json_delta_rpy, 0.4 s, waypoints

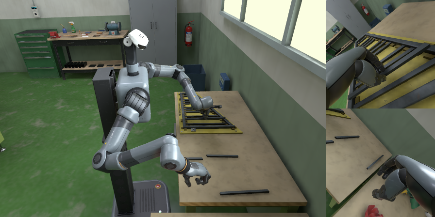R 300 -518 176, 5 1 -100, 98 18 5, 41, tips 17 18 124, 26 76 125, 6 76 125, -13 41 66. L 524 146 59, 4 5 -100, -10 -99 -6, 5, tips 17 -36 123, 24 -58 125, 6 -58 124, -13 -42 57. Base. Camera 134 -1130 909, 6 86 -51, 100 -9 -4

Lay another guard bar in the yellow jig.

{"right": {"position": {"x": -0.2, "y": 0.0, "z": 0.1}, "thumb": {"thumb_x": -0.1, "thumb_y": -0.5, "thumb_z": -0.7}, "index": {"index_x": -0.4, "index_y": 0.6, "index_z": 0.0}, "ring": {"ring_x": -0.2, "ring_y": 0.0, "ring_z": 0.1}}, "left": {"position": {"x": -1.5, "y": 0.2, "z": -9.2}, "rotation": {"roll": 0.2, "pitch": -1.1, "yaw": -1.1}, "grip": 0.00, "thumb": {"thumb_x": 6.3, "thumb_y": -36.0, "thumb_z": -18.1}, "index": {"index_x": -1.9, "index_y": 20.4, "index_z": -9.2}, "middle": {"middle_x": 0.0, "middle_y": 17.4, "middle_z": -9.9}, "ring": {"ring_x": 0.2, "ring_y": 0.8, "ring_z": 0.5}}}
